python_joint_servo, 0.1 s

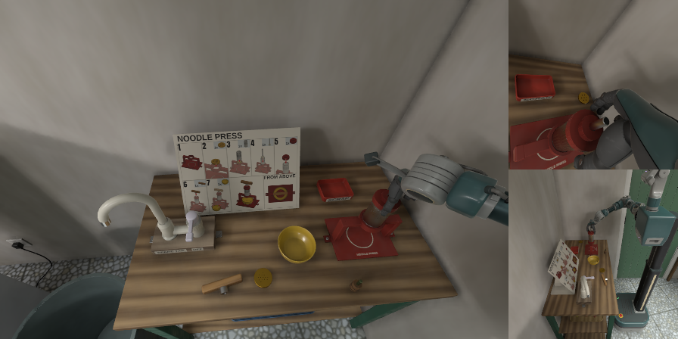R joints 54 86 -71 121 42 -72 88, 450 -398 1030, -1 1 -100, 74 -67 -1, 76, tips 15 1 124, 23 92 126, 7 93 125, -10 41 65, -21 40 60. Torso joints 823. Base. Camera 130 -12 1542, 66 -5 -75, -7 -100 0
arm.servo_j([0.947, 1.499, -1.238, 2.110, 0.728, -1.264, 1.534])
arm.gripper.move(0.076)
arm.move_thumb(0.015, 0.001, 0.124)
arm.move_index(0.023, 0.092, 0.126)
arm.move_middle(0.007, 0.093, 0.125)
arm.move_ring(-0.010, 0.041, 0.065)
arm.move_little(-0.021, 0.040, 0.060)
torso.move(0.823)
base.move(0.000, 0.000, 0.000)

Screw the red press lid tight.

arm.servo_j([0.909, 1.612, -1.242, 2.063, 0.875, -0.842, 1.027])
arm.move_thumb(0.015, 0.000, 0.124)
arm.move_ring(-0.010, 0.041, 0.066)
arm.move_little(-0.021, 0.040, 0.059)
